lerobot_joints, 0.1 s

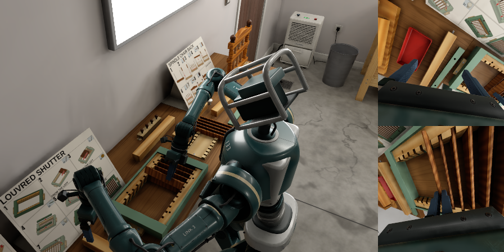R joints 97 25 -109 118 -98 43 -84, 357 48 72, 5 50 -86, -1 -87 -50, 6. L joints 112 77 -101 103 -83 99 -139, 410 413 186, 1 0 -100, 26 -97 0, 110. Torso joints 378. Base. Camera -104 829 1075, 34 -70 -63, -89 -46 3
{"right_j1.pos": 97.0, "right_j2.pos": 25.0, "right_j3.pos": -109.2, "right_j4.pos": 117.9, "right_j5.pos": -97.5, "right_j6.pos": 42.8, "right_j7.pos": -83.8, "right_grip.pos": 5, "left_j1.pos": 111.8, "left_j2.pos": 76.9, "left_j3.pos": -100.7, "left_j4.pos": 102.9, "left_j5.pos": -82.9, "left_j6.pos": 98.8, "left_j7.pos": -138.7, "left_grip.pos": 100, "t1.pos": 378.4, "forward.pos": 0.0, "left.pos": 0.0, "turn_left.pos": 0.0}

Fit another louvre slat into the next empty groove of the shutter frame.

{"right_j1.pos": 96.3, "right_j2.pos": 24.3, "right_j3.pos": -109.5, "right_j4.pos": 117.4, "right_j5.pos": -98.6, "right_j6.pos": 42.6, "right_j7.pos": -83.1, "right_grip.pos": 0, "left_j1.pos": 111.8, "left_j2.pos": 76.9, "left_j3.pos": -100.7, "left_j4.pos": 102.9, "left_j5.pos": -82.9, "left_j6.pos": 98.8, "left_j7.pos": -138.7, "left_grip.pos": 100, "t1.pos": 378.4, "forward.pos": -0.2, "left.pos": 0.0, "turn_left.pos": 0.0}
